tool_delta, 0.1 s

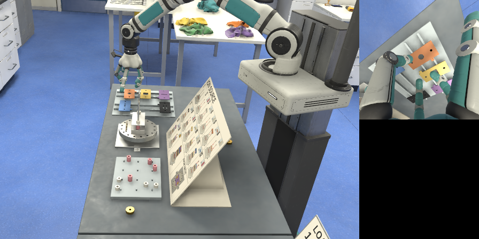R -176 712 1548, 0 100 0, 99 0 10, 55, tips 0 -36 147, 113 -37 129, 21 29 146, -20 28 147, -113 -36 129. Base. Camera 793, 4 50 87, 100 -8 0

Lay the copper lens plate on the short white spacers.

R501501509501500501501t500500500i500500500m500501500r500501500l500500500 B500500500
